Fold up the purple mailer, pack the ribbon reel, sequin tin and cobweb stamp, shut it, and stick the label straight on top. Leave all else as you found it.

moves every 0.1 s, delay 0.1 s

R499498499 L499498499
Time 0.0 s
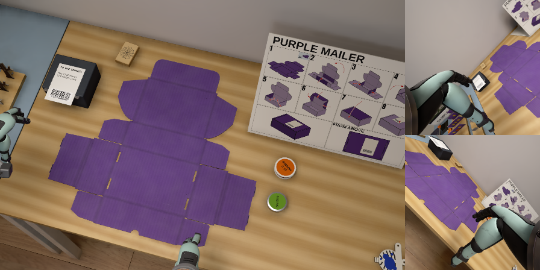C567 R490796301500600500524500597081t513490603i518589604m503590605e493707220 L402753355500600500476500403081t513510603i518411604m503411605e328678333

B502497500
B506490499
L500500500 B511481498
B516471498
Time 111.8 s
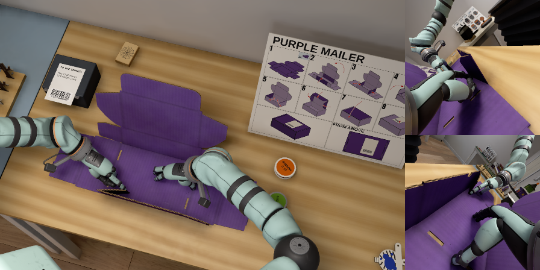C567 R480833359497600502404497529081t513490602i518589604m503590605e545769298 L436836361511598484408517536000t528435580i524408601m504466554e365750350

L499499500i501500500e480527493
Le482528491
Le485530490
Li501500501e487532489
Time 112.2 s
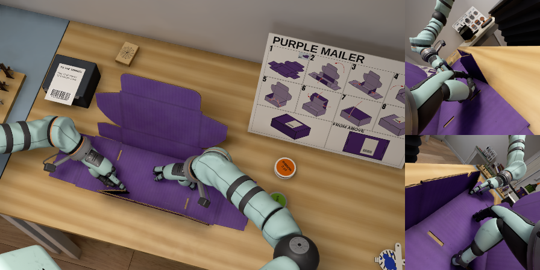C567 R480833359497600501404497529081t513490602i518589604m503590605e545769298 L436836361512598484408517536000t528435580i524408602m504466554e358758348

Le490534488
Le493535486
Rm498496502 Le497536485
Li500501500e500536484
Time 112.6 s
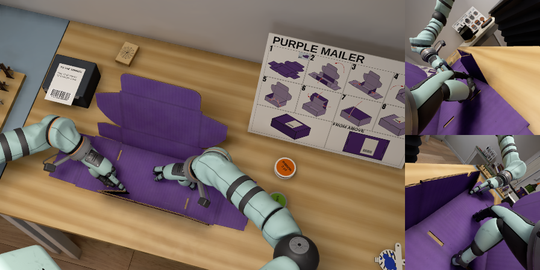C567 R480833359497600501404497529081t513490602i518589604m503590605e545769298 L435836361512598484408517536000t528435580i525408603m504466554e353773342

Le502525488
hold
Li500498499
Li500498499
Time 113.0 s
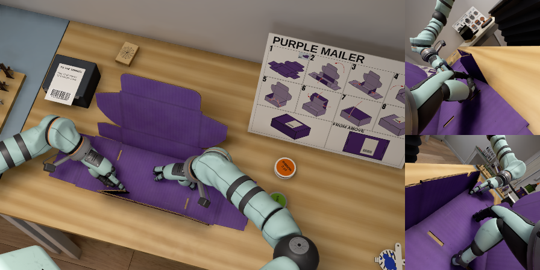C567 R480833359497600501404497529081t513490602i518589604m503590605e545769298 L435836361512598484408517536000t528435580i524408602m504466554e353783337

hold
hold
Rt501504500
hold
Li501499499
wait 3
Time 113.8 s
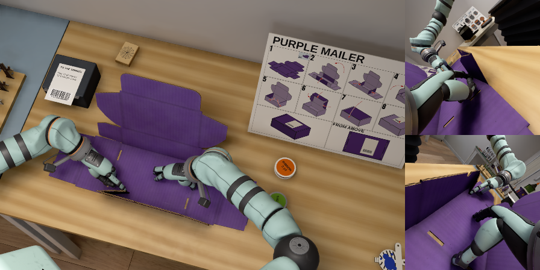C567 R480833359497600502404497529081t513490602i518589604m503590605e545769298 L435836361512598484408517536000t528435580i524408601m504466554e353783337

L493499510502494500500i501500500
L485498518503488500500
L480498516503485500500
Rt500504501 L478497512503484500500i500500501
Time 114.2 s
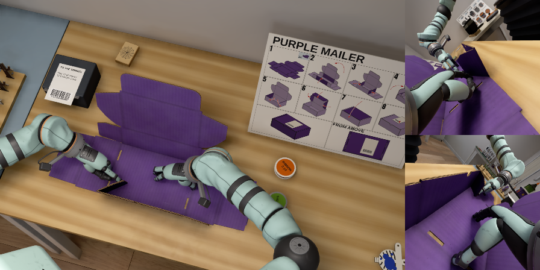C567 R480833359497600502404497529081t513491602i518589604m503590605e545769298 L430836367513599490404515522000t528435580i525408601m504466554e347783335

L476497507503483500500
L476497501503482500500i499500500
L476494495503482500500
L476490491502483500500
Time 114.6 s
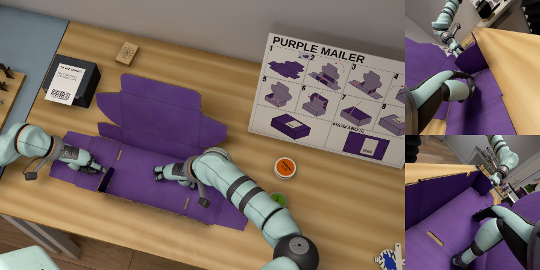C567 R480833359497600501404497529081t513490602i518589604m503590605e545769298 L419834368515599499401515496000t528435580i524408602m504466554e334781326

L477489493501486499500
L478491499501491499500
L480499515500499500500
L483507531500506500500
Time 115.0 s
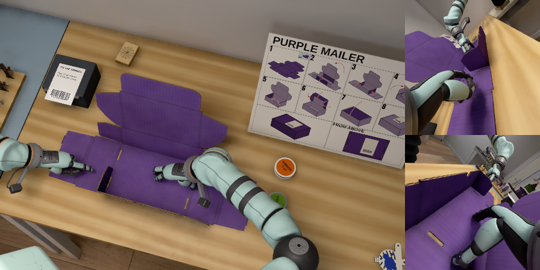C567 R480833359497600502404497529081t513491602i518589604m503590605e545769298 L410831367515599503403516482000t528435580i524408602m504466554e326777320

Rm499495501 L490507539500506500500
L496503541500501500500
L501501541500497500500
Rt500504500 L505501541500495501500
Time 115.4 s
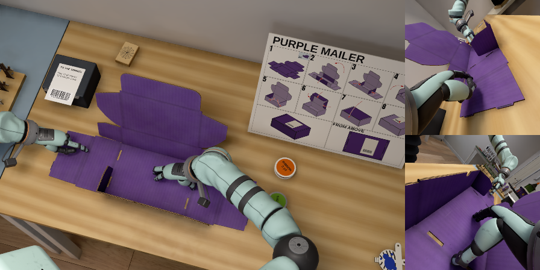C567 R480833359497600501404497529081t513490602i518589604m504590605e545769298 L406833385516599501402516487000t528435580i524408602m504466554e332779326

L510501540500495501500
L515500535501496501500
Rm498495502 L520497520499498502500
Rt500504501 L522494503497501502500
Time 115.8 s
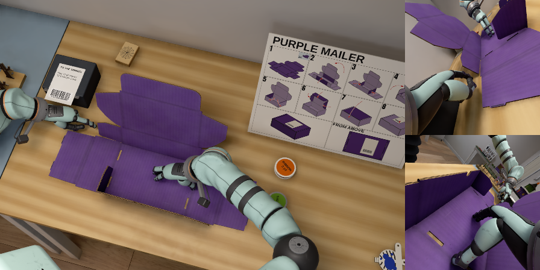C567 R480834359497600501404497529081t513490602i518589604m504590605e545769298 L411834400515599501403515481000t528435580i524408602m504466554e346780335

Rm498495503 L514493491498504501500
L504493484499507500500
L498494479499511500500
L498495477500513499500
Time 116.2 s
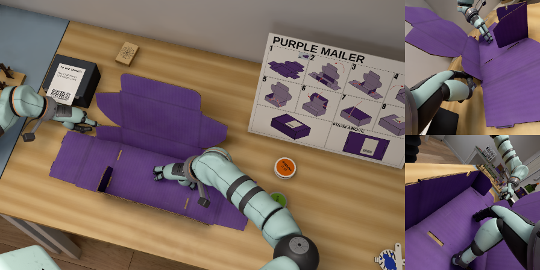C567 R480833359497600502404497529081t513491602i518589604m504590605e545769298 L416831396514599497402514489000t528435580i524408602m504466554e348778338

L504496476502512499500
L509496476502509499500
Rm498496502 L514498477503504499500i501500500
L517500479504499499500
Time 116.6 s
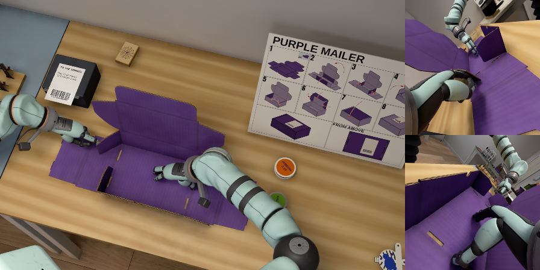C567 R480833359497600502404497529081t513491602i518589604m504590606e545769298 L419829384515599499401515504000t528435580i523408602m504466554e343778335

L519502481504495498500e494511491
L521504483504491498500i501500500e497513491
Rt500503500m498496501 L523507487504489498500
L524509491504488497500i501499500
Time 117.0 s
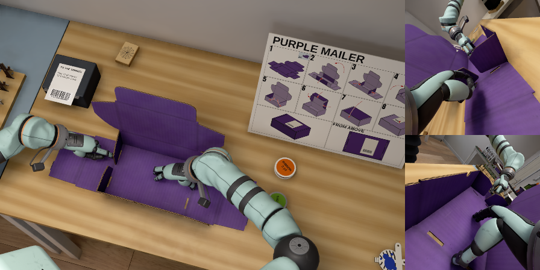C567 R480833359497600502404497529081t513491602i518589604m503590606e545769298 L429832377517598508402517493000t528435580i524409602m504466554e341782331

L523509496503489497500
L522508501503490498500
L519507504503491498500i500498500
L515506506502493498500
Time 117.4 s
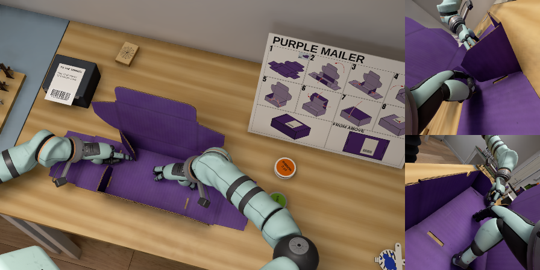C567 R480833359497600501404497529081t513491602i518589604m503590605e545769298 L438835377519597515405522479000t528435580i525408602m504466554e346789330

L508504504501496499500
Rm498495502 Li499499499
Rt501504501 Li499498499
Li499499499
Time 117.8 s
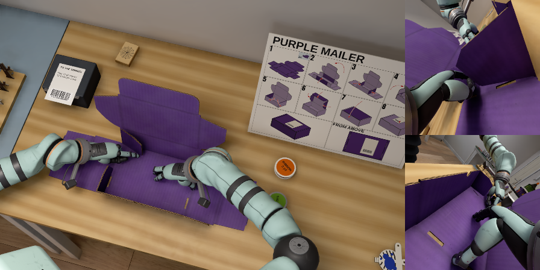C567 R480833359497600502404497529081t513491602i518589604m503590605e545769298 L440837377519597517406523476000t528435580i525407602m504466554e348791330

Li499498499
hold
Li499500500
Li500501500
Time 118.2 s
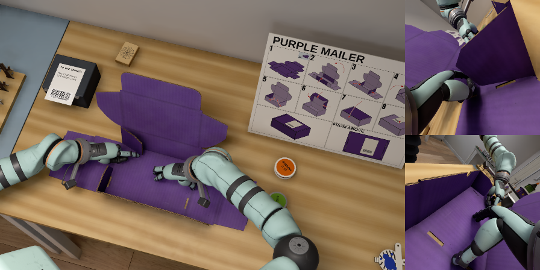C567 R480833359497600501404497529081t513491602i518589604m503590605e545769298 L440837377519597517406523476000t528435580i524406601m504466554e348791330

hold
Li500501500
hold
hold
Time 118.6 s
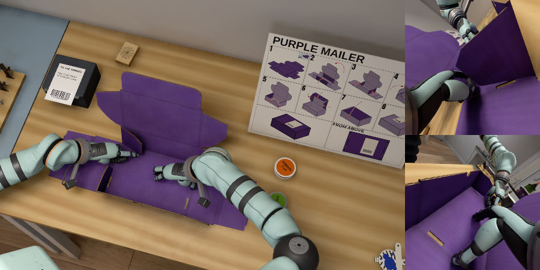C567 R480833359497600501404497529081t513491602i518589604m503590605e545769298 L440837377519597517406523476000t528435580i524408602m504466554e348791330

hold
Rt501503500
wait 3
Rm499495502 Li500500501
hold
L495499498499502501500
L485499494498507502500i500501500
Rm498494502 L477498493497510502500i499502500
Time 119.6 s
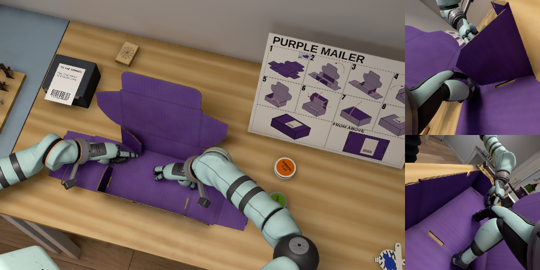C567 R480833359497600502404497529081t513491602i518589604m504590605e545769298 L439836377519597516405522477000t528435580i524407602m504466554e347790330

Rt500504501 L474498497496512502500
L474497503496513503500i500499499
L475496509495513503500
L474492511495511502500
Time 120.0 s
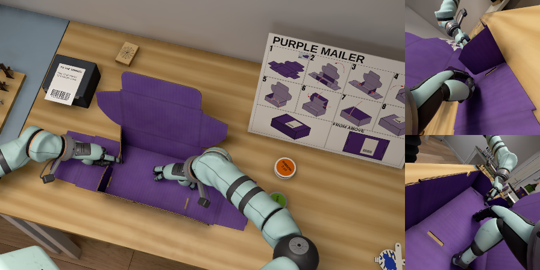C567 R480833359497600502404497529081t513491602i518589604m503590605e545769298 L427836376517598507402517495000t528435580i524409602m504466554e341783331

L473487510496508501500
L469483508497505500500
L464480506497502500500
L460480505498499498500
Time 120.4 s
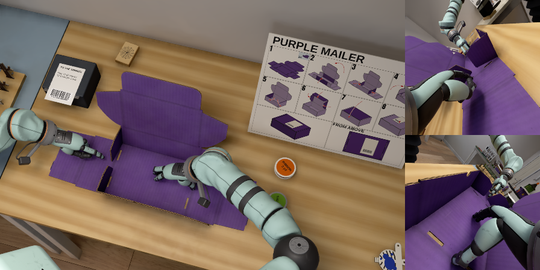C567 R480833359497600501404497529081t513491602i518589604m503590605e545769298 L416831379516599501401516505000t528435580i524408602m504466554e338778331

L455483506499497496500
L461488506499496497500
L481495503
L496499501
